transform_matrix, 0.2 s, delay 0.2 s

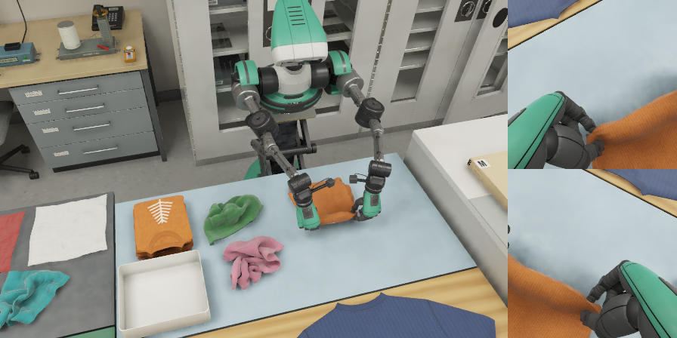R 713 -72 843, -42 24 -87, 90 4 -43, 0, tips 16 36 124, 17 58 125, 7 43 69, -10 41 63, -21 39 56. L 709 90 843, -40 -27 -88, -90 -4 43, 0, tips 16 -38 123, 17 -57 125, 6 -43 69, -10 -41 62, -21 -39 56. Base. Camera 1594 -462 2077, -69 13 -71, 19 98 -1
right matrix: 0.067 0.904 -0.423 0.713 0.970 0.040 0.240 -0.072 0.233 -0.426 -0.874 0.843; gripper: 0.000; thumb: 0.016 0.036 0.124; index: 0.017 0.058 0.125; middle: 0.007 0.043 0.069; ring: -0.010 0.041 0.063; little: -0.021 0.039 0.056
left matrix: 0.150 -0.903 -0.402 0.709 -0.963 -0.041 -0.265 0.090 0.223 0.427 -0.876 0.843; gripper: 0.000; thumb: 0.016 -0.038 0.123; index: 0.017 -0.057 0.125; middle: 0.006 -0.043 0.069; ring: -0.010 -0.041 0.062; little: -0.021 -0.039 0.056
base: 0.000 0.000 0.000

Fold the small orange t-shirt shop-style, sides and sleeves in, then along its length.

right matrix: 0.067 0.911 -0.408 0.716 0.969 0.039 0.244 -0.072 0.238 -0.411 -0.880 0.843; gripper: 0.020; thumb: 0.014 0.021 0.124; index: 0.014 0.073 0.125; middle: 0.007 0.043 0.074; ring: -0.010 0.041 0.066; little: -0.021 0.039 0.059
left matrix: 0.145 -0.910 -0.389 0.711 -0.964 -0.041 -0.263 0.091 0.223 0.413 -0.883 0.840; gripper: 0.021; thumb: 0.015 -0.020 0.124; index: 0.014 -0.073 0.126; middle: 0.006 -0.043 0.074; ring: -0.010 -0.041 0.066; little: -0.021 -0.039 0.059
